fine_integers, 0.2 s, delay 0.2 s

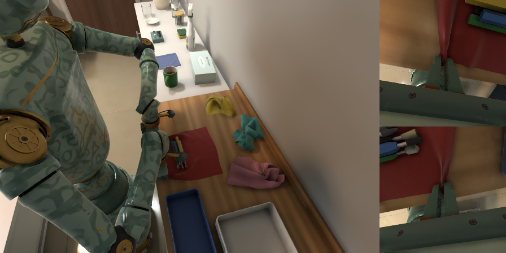R 335 -146 14, -1 0 -100, 3 -100 0, 7. L 326 24 13, -1 1 -100, 3 -100 -1, 8. Base. Camera 371 -551 767, 12 63 -77, 98 -20 -1
33469,-14644,1405,31379,537,-110,719,32621,2352,1345,-31340,-462,139,834,0,0,0

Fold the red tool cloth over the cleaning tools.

34279,-14699,3137,31381,540,-111,765,33388,2377,2978,-31340,-461,138,838,25,-17,0
